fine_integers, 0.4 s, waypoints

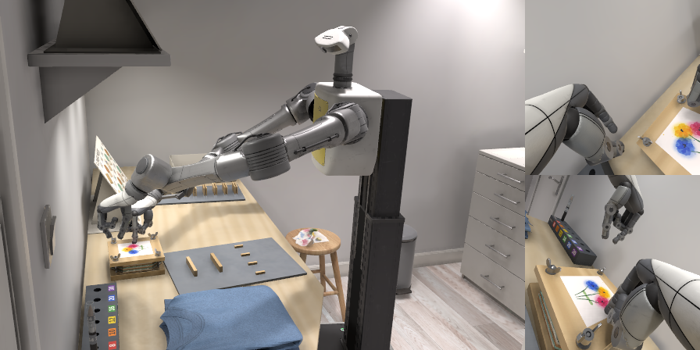R 734 168 70, 16 33 -93, 60 72 35, 0, tips 23 48 87, 18 53 135, 7 47 80, -11 43 71. L 768 318 157, 6 -2 -100, -99 9 -6, 6, tips 16 -34 134, 17 -66 135, 7 -47 80, -11 -44 71. Base. Camera 496 1715 772, -10 -95 -30, -99 10 2
73423,16767,7016,10184,28757,5729,0,2250,4764,8661,1830,5315,13492,686,4733,8031,-1090,4348,7140,76786,31755,15716,-21038,22966,-892,632,1584,-3413,13429,1662,-6628,13532,715,-4703,7985,-1057,-4356,7092,0,0,0

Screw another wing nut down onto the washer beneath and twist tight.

73571,16749,5056,10312,28860,5386,0,2281,4771,8668,1544,6740,13763,691,4719,8075,-1022,4337,7127,77185,30824,13694,-25879,17265,-1334,614,1615,-3409,13434,1714,-6526,13528,708,-4699,7969,-1061,-4401,7027,-1,1,3
